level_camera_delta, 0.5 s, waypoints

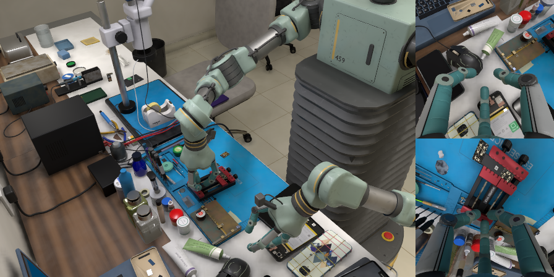R -75 790 741, 0 100 0, 55 0 -83, 14, tips 0 -17 146, 12 7 146, -12 7 145. L 63 769 528, -64 76 -1, -40 -33 86, 38, tips 0 27 147, 23 -13 147, -23 -13 147. Camera 844, -4 64 76, 100 7 0

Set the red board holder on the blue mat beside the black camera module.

R541479523497499506602t500451500i545526501m455526501 L500500500500500500501t500500500i500500500m500500500
